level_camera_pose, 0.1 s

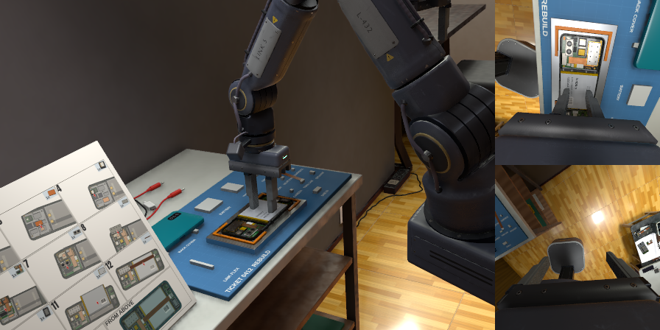R 378 293 1319, 0 100 0, 82 0 57, 110. L -22 513 1006, -1 100 -1, -85 0 53, 31. Base. Camera 557, -4 39 92, 99 10 0
R595573580500600500582500557110 L495628501499600499415500553031 B500500500

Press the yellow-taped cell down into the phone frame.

R594573580500600500582500557110 L495633501500600500415500553031
